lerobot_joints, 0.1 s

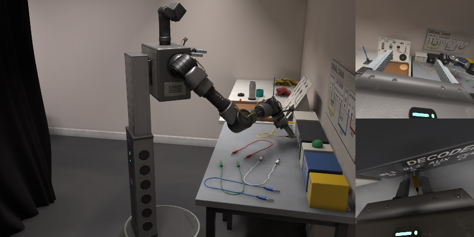R joints 39 20 -33 77 -25 -82 -96, 690 -300 875, 50 -34 -80, -56 -83 0, 28. L joints -30 65 58 144 -36 2 -87, 421 355 1272, 81 -59 -7, -59 -81 -7, 110. Torso joints 804. Base. Camera -487 -1811 1551, 30 91 -30, 95 -32 -2
{"right_j1.pos": 38.6, "right_j2.pos": 19.9, "right_j3.pos": -33.5, "right_j4.pos": 77.4, "right_j5.pos": -25.3, "right_j6.pos": -81.7, "right_j7.pos": -95.7, "right_grip.pos": 25, "left_j1.pos": -30.1, "left_j2.pos": 65.3, "left_j3.pos": 58.4, "left_j4.pos": 144.0, "left_j5.pos": -36.2, "left_j6.pos": 2.3, "left_j7.pos": -87.4, "left_grip.pos": 100, "t1.pos": 804.3, "forward.pos": 0.0, "left.pos": 0.0, "turn_left.pos": 0.0}

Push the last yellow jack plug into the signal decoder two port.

{"right_j1.pos": 37.4, "right_j2.pos": 20.0, "right_j3.pos": -33.6, "right_j4.pos": 79.5, "right_j5.pos": -25.5, "right_j6.pos": -82.6, "right_j7.pos": -95.2, "right_grip.pos": 25, "left_j1.pos": -30.1, "left_j2.pos": 65.3, "left_j3.pos": 58.4, "left_j4.pos": 143.9, "left_j5.pos": -36.2, "left_j6.pos": 2.3, "left_j7.pos": -87.4, "left_grip.pos": 100, "t1.pos": 804.3, "forward.pos": 0.0, "left.pos": 0.0, "turn_left.pos": 0.0}
